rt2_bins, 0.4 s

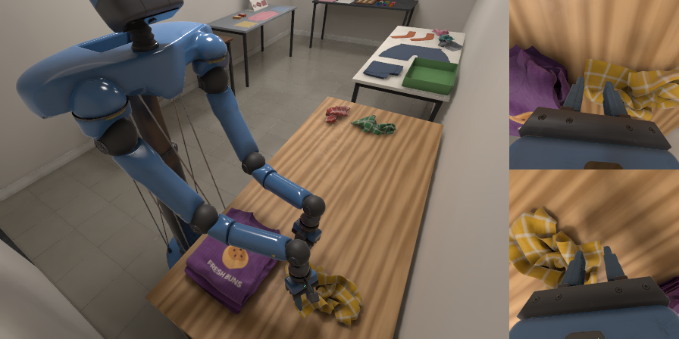R 691 -148 884, 27 -14 -95, -46 -89 0, 36. L 596 24 884, -3 -17 -99, 98 -18 0, 37. Base. Camera 763 -493 1798, -43 59 -68, 83 56 -4

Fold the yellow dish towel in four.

0 130 132 98 137 144 137 167 128 127 97 146 124 128 164 128 128 128
